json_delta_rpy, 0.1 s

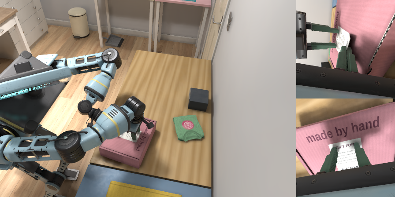R 610 34 871, 1 1 -100, -16 -99 -1, 40. L 523 45 869, 90 -15 -42, -41 7 -91, 0. Base. Camera 769 -618 1813, -11 69 -71, 98 20 4

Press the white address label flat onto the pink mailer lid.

{"right": {"position": {"x": 0.1, "y": 0.0, "z": -1.3}}, "left": {"grip": 0.03}}
